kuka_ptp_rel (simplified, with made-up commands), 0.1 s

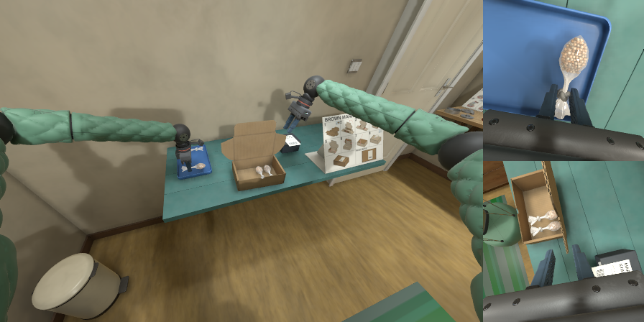R joints 86 40 -80 83 108 -86 -64, 886 -162 231, -13 39 -91, 95 30 -1, 31. L joints 101 52 -121 103 91 -67 -22, 771 338 36, 0 0 -100, -94 -34 0, 21. Torso joints 623. Base. Head 4 39. Camera 151 15 614, 77 6 -64, 8 -100 0

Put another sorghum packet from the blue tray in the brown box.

L: PTP_REL {A1 0.86, A2 0.14, A3 0.70, A4 0.94, A5 0.65, A6 -1.27, A7 3.04}
L: GRIP(9.0)
